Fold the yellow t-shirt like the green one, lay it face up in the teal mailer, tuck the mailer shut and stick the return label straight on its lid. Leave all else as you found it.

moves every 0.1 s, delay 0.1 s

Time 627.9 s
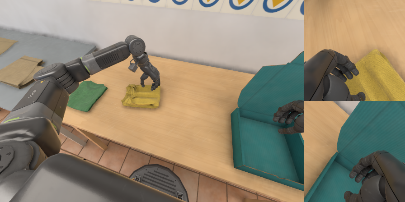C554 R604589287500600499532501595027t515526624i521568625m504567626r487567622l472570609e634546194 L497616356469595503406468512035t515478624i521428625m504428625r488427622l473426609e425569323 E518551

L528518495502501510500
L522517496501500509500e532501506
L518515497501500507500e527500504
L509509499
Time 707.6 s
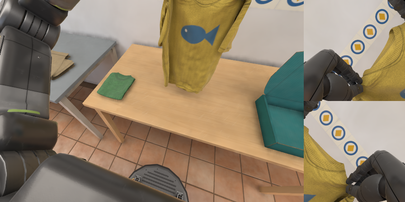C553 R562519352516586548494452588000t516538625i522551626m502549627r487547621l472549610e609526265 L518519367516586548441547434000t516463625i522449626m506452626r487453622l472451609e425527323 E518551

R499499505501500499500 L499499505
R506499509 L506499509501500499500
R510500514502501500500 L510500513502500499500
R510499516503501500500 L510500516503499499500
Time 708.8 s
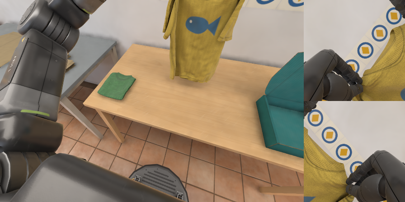C554 R571520374519581555495444583000t516538625i522551626m502549626r487547621l472549610e606530271 L528520388518582555445554437000t516463625i522449626m506452626r487453622l472451609e439530326 E518551

R512500524504501499500 L511501524505499498500e515503502
R511501524504501499500 L511501524504499498500e518503502
R511503524504501500500 L511502525504499498500e519505502
R511504524505501500500 L511503524504499498500e519505501
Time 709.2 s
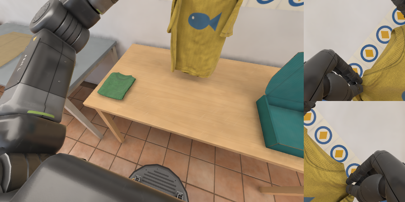C554 R576521385520578559495441580000t516539625i522551626m502549626r487547621l472549610e602531274 L533520399519578559447559439000t516463625i522449626m506452626r487453622l472451609e447531326 E518551

R511505523504501499500 L510505523504499498500e518504501
R510505522504501499500 L510505521504499498500
R509504520504501499500 L509504520503499498500
R509505519504501500500 L508505519503500498500
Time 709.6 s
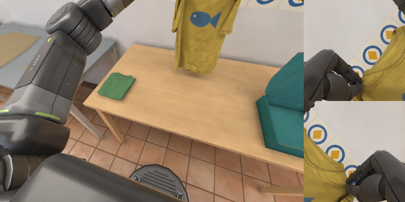C554 R581523395521575563496436577000t516539625i522551626m502549626r487547621l472549610e597533278 L538523409521575563449563442000t516463625i522449626m506452626r487453622l472451609e454533326 E518551

R508505517503500500500 L507505517503500498500
R507505515503500500500 L507505516503499498500
R506504513503501499500 L506504514503499499500
R505503511503501499500 L505503511502499499500
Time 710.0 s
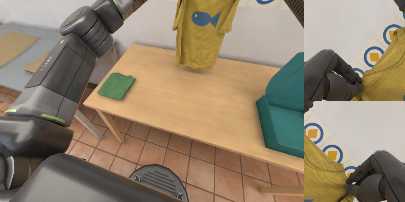C554 R585526403522572566496433574000t516539625i522551626m502549626r487547621l472549610e592535281 L541526417522572566451567444000t516463625i522449626m506452626r487453622l472451609e461534326 E518551

R503501506 L503501505
hold
L499498498501500500500
hold
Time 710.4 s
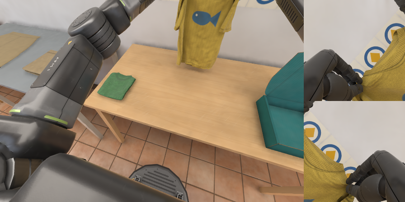C554 R586527405523571567496432573000t516539625i522551626m502549626r487547621l472549610e591535282 L542527420522571567452568444000t516463625i522449626m506452626r487453622l472451609e463534325 E518551

L499499498
hold
hold
hold
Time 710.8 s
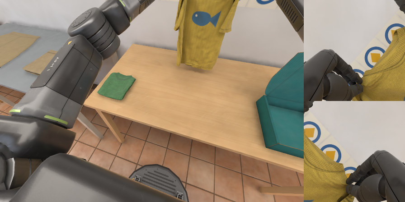C554 R586527405523571567496432573000t516539625i522551626m502549626r487547621l472549610e591535282 L542527420522571567452568444000t516463625i522449626m506452626r487453622l472451609e463534325 E518551

hold
hold
hold
hold
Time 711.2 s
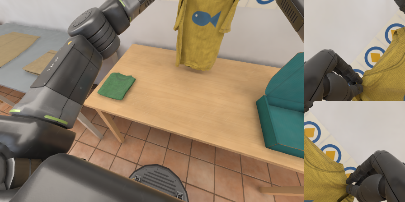C554 R586527405523571567496432573000t516539625i522551626m502549626r487547621l472549610e591535282 L542527420522571567452568444000t516463625i522449626m506452626r487453622l472451609e463534325 E518551

hold
hold
hold
hold
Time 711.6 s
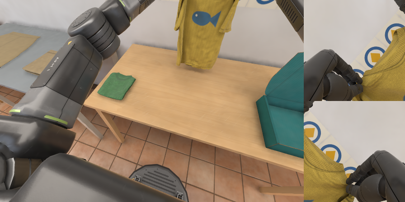C554 R586527405523571567496432573000t516539625i522551626m502549626r487547621l472549610e591535282 L542527420522571567452568444000t516463625i522449626m506452626r487453622l472451609e463534325 E518551

hold
hold
hold
hold
